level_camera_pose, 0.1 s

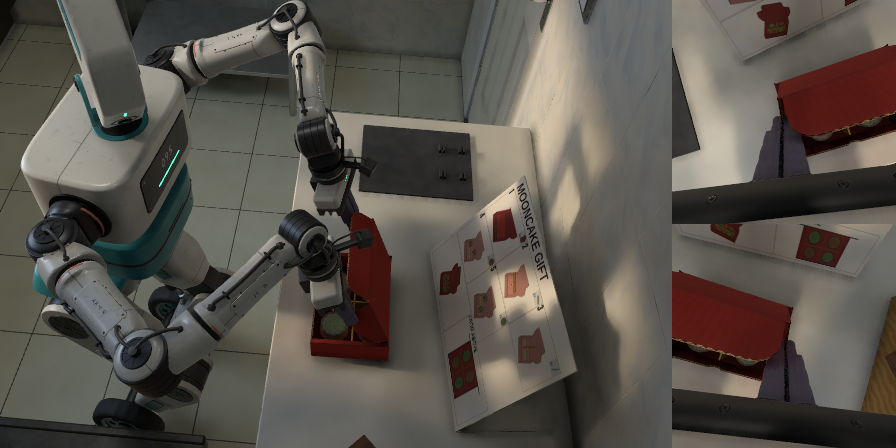R 68 1092 628, 33 94 -3, 8 -5 -100, 2. L 83 1092 836, 33 94 -3, -24 5 -97, 2. Base. Camera 1256, 3 79 61, 100 -4 0
R517773407533594497508495400002 L521773459533594497476505403002 B500500500

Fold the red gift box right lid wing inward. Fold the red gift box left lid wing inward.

R515775408541591496498497400000 L518775458541591497486503401000
